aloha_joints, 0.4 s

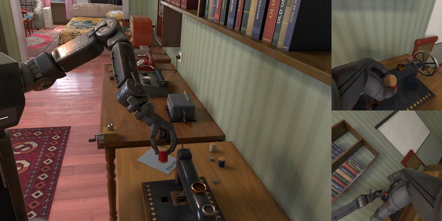R joints 42 37 -11 143 -114 62 -71, 408 -39 485, -3 100 -3, 100 3 -4, 81, tips 13 -10 103, 18 89 104, 3 90 105, -11 90 102, -24 88 86. L joints -37 132 22 105 55 -34 138, 629 329 298, 48 -41 -78, -66 -76 0, 20, tips 12 -22 104, 20 -55 105, 5 -54 105, -9 -36 47, -18 -35 43. Torso joints 705. Camera 1066 -145 741, -61 66 -44, 72 69 5
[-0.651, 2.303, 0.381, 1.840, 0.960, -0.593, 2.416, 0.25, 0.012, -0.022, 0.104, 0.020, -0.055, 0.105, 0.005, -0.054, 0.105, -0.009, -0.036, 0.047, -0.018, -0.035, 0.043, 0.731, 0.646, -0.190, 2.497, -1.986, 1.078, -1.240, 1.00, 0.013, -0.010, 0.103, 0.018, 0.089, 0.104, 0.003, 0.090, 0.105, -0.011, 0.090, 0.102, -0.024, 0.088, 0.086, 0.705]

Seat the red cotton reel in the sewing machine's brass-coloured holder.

[-0.965, 2.467, 0.553, 1.300, 1.345, -0.399, 2.024, 0.07, 0.014, -0.037, 0.100, 0.019, -0.047, 0.103, 0.005, -0.048, 0.102, -0.009, -0.035, 0.047, -0.018, -0.035, 0.043, 0.730, 0.646, -0.190, 2.498, -1.985, 1.077, -1.240, 1.00, 0.013, -0.010, 0.103, 0.018, 0.089, 0.104, 0.003, 0.090, 0.105, -0.011, 0.090, 0.102, -0.024, 0.088, 0.086, 0.705]
